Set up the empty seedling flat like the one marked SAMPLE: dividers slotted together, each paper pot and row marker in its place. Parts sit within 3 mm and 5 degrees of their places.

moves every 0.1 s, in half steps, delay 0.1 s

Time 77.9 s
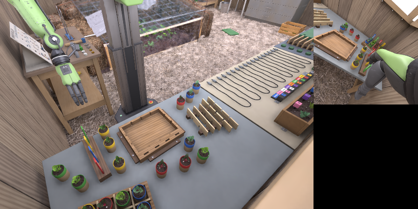C543 R412612386500600500555500416096t515488623i521606624m504606625r487607622e367506437

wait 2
Ri501500500r500489501
Ri502500500m501500500r500458494
Ri502500500m502500500r502437467
Rm502500500r503450448
hold
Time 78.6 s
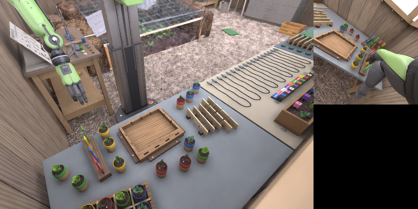C543 R412612386500600500555500416096t515488623i523605624m505606625r488562613e367506437

Rr501496479
Rr500499493
Rr500500495
B502500495
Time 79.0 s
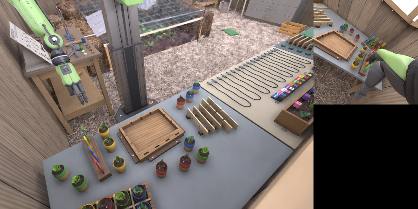C543 R412612386500600500555500416096t515488623i523606624m506606625r490539570e367506437

Rr500501498 B507500482
B513500464
R499502498 B518499449
B521499439
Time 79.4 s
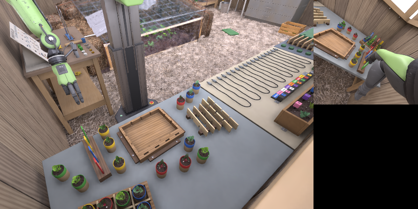C543 R406612386500600500550500414096t515488623i523606624m506606625r490540566e363506439

R498502500 B523499435
B523499437
R500500502 B520499443
B516499454
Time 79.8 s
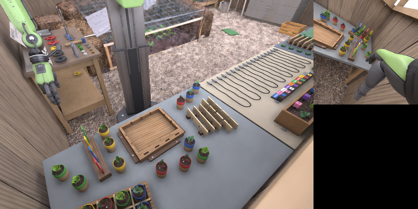C543 R382612388500600500533500406096t515488623i523606624m506606625r490540566e350506449

B511499470
R502498500
R504496500 B500500503
B499500510
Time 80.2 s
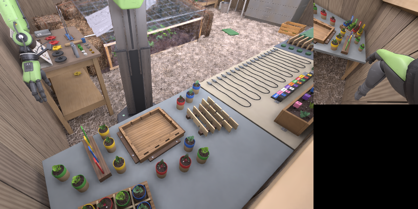C543 R370612391500600500524500403096t515488623i523606624m506606625r490540566e345506455

B500500515
R502500500 B500500521
B500500527
R502500498 B500500532
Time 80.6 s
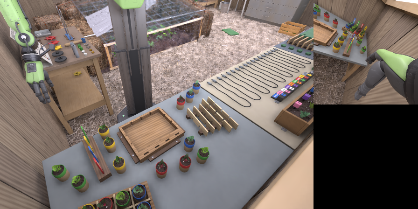C543 R376612388500600500528500404096t515488623i523606624m506606625r490540566e348506450

B500500536
B500500542
B500500547
B500500552
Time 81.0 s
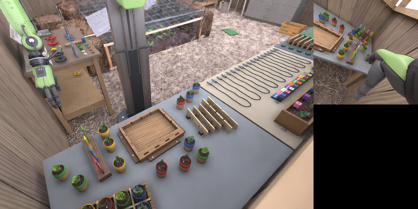C543 R391612380500600500538500408096t515488623i523606624m506606625r490540566e356506438

B500500556
R502498500 B500500561
B500500565
B500500569
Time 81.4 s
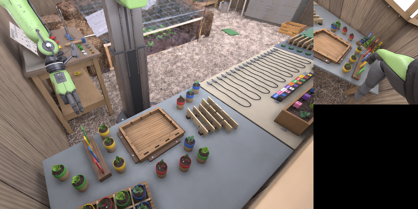C543 R416612371500600500553500415096t515488623i523606624m506606625r490540566e372506423

R502500501 B500500571
B500500575
B500500577
R502498501 B500500580
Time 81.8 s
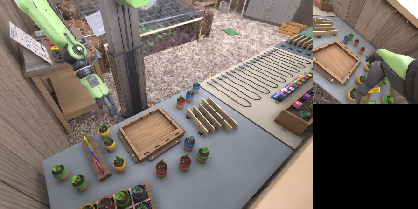C543 R450612366500600500570500429096t515488623i523606624m506606625r490540566e395505407

B500500582
B500500583
B500500584
B500500585
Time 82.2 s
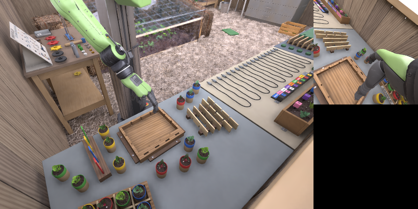C543 R489612369500600500586500448096t515488623i523606624m506606625r490540566e426505395

B500500586
B500500586
B500500585
B500500583
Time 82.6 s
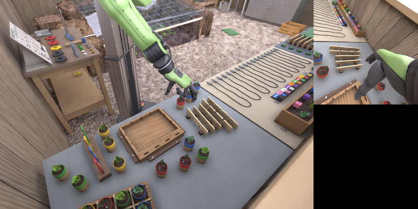C543 R527612383500600500596500472096t515488623i523606624m506606625r490540566e460505391

B500500582
B500500581
B500500579
B500500576
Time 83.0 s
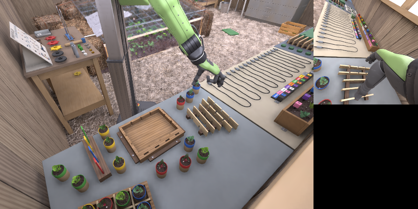C543 R560612405500600500600500497096t515488623i523606624m506606625r490540566e492505396

B500500573
B500500570
B500500566
B500500562
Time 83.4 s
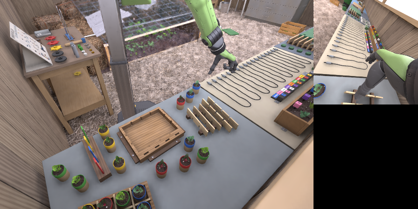C543 R583612431500600500598500519096t515488623i523606624m506606625r490540566e519505407

R498500500 B500500558
B500500554
B500500549
B500500544
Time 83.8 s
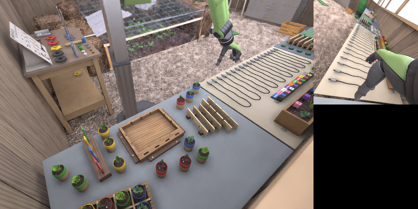C543 R597612455500600500593500537096t515488623i523606624m506606625r490540566e539505420

B500500539
R500500498 B500500533
B500500527
B500500522
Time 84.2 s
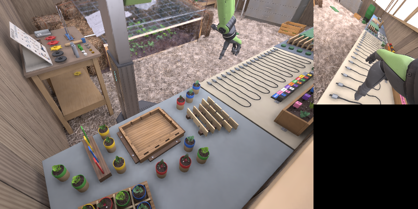C543 R605612472500600500588500548096t515488623i523606624m506606625r490540566e550505431

B500500517
R498500500 B500500511
hold
hold
